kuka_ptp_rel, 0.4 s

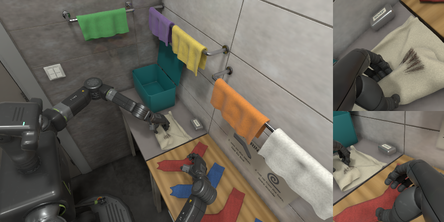R joints 69 41 -51 80 -77 59 -172, 588 -123 929, -24 64 -73, 89 45 11, 47, tips 15 16 124, 21 78 125, 4 78 125, -13 78 121, -28 80 109. L joints 96 39 -94 99 56 -69 67, 582 150 862, -2 0 -100, -100 0 2, 39, tips 15 -21 123, 21 -74 125, 4 -75 124, -12 -74 122, -28 -75 109. Torso joints 215. Base. Camera 310 -476 1755, 30 61 -73, 90 -44 0

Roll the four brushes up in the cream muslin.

R: PTP_REL {A1 -0.02, A2 0.06, A3 0.01, A4 0.11, A5 -0.01, A6 -0.03, A7 0.05}
R: GRIP(47.0)
L: PTP_REL {A1 0.21, A2 -0.44, A3 0.29, A4 -1.36, A5 1.68, A6 -0.17, A7 -1.44}
L: GRIP(14.6)
L: SET_thumb({thumb_x -0.6, thumb_y -3.1, thumb_z 0.4})
L: SET_index({index_x 0.0, index_y 2.4, index_z 0.2})
L: SET_middle({middle_x 0.0, middle_y 2.9, middle_z 0.2})
L: SET_ring({ring_x 0.0, ring_y 1.1, ring_z -1.0})
L: SET_little({little_x -0.1, little_y 3.3, little_z 0.0})
